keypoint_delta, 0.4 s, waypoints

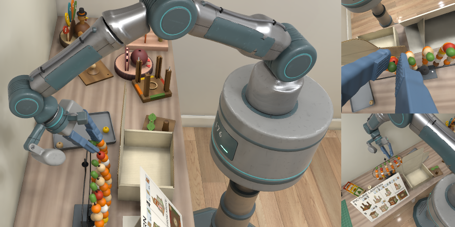R -116 881 750, 58 80 14, -34 40 -85, 15. Base. Camera 1218, 7 70 71, 99 -10 0

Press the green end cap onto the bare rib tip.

R499524497498504486507493512 B500500500
